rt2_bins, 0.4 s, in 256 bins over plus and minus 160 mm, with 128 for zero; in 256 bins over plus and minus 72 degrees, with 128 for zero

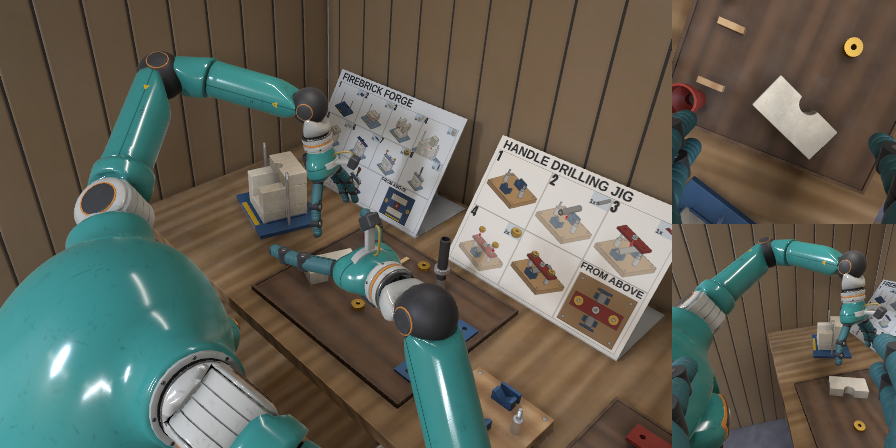R 301 -92 362, 1 99 -14, 100 -2 -1, 126, tips 0 -75 146, 12 74 147, -12 74 147. L 508 218 156, 12 -20 -97, -86 -50 0, 126, tips 0 73 146, 12 -72 147, -12 -71 147. Base. Camera -75 -728 895, 43 70 -57, 85 -53 0

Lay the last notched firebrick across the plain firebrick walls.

0 128 128 128 128 128 128 0 128 128 128 128 128 128 128 128 128 126 130 108 124 125 100 0 128 128 128 128 128 128 128 128 128 128 128 128
